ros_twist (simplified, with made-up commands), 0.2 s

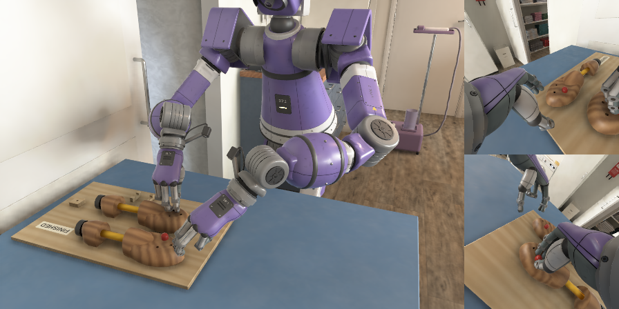R 524 -96 61, -1 0 -100, 94 33 -1, 11, tips 15 33 124, 23 59 126, 6 58 125, -10 40 66. L 625 31 67, -8 -44 -90, -96 26 -4, 70, tips 15 -4 124, 24 -89 125, 6 -89 126, -10 -40 66. Base. Camera 1166 415 559, -80 -43 -41, -47 88 -1

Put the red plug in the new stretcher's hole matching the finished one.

right_twist: {linear: {x: 0.000, y: 0.000, z: 0.000}, angular: {x: 0.00, y: 0.00, z: 0.00}}
right_gripper: {position: 0.000}
right_thumb: {thumb_x: 0.000, thumb_y: 0.005, thumb_z: -0.002}
right_index: {index_x: 0.000, index_y: 0.000, index_z: 0.000}
right_middle: {middle_x: 0.000, middle_y: 0.000, middle_z: 0.000}
right_ring: {ring_x: 0.000, ring_y: 0.000, ring_z: -0.010}
left_twist: {linear: {x: 0.000, y: 0.000, z: 0.000}, angular: {x: 0.00, y: 0.00, z: 0.00}}
left_gripper: {position: 0.070}
left_thumb: {thumb_x: 0.000, thumb_y: 0.000, thumb_z: 0.000}
left_index: {index_x: 0.000, index_y: 0.000, index_z: 0.000}
left_middle: {middle_x: 0.000, middle_y: 0.000, middle_z: 0.000}
left_ring: {ring_x: 0.000, ring_y: 0.000, ring_z: 0.000}
cmd_vel: {linear: {x: 0.000, y: 0.000}, angular: {z: 0.00}}
